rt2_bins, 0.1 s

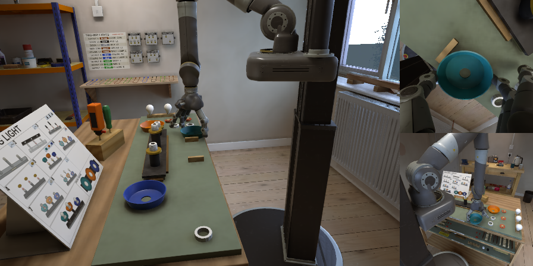R 415 -48 51, 0 0 -100, 87 -49 0, 113, tips 0 -74 177, 30 114 165, 0 62 179, -30 109 170. Base. Camera 123 1091 476, 21 -91 -35, -98 -21 -3

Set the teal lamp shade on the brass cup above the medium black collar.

0 128 128 128 128 128 128 90 128 128 128 128 126 129 128 128 128 128 128 128 128 128 128
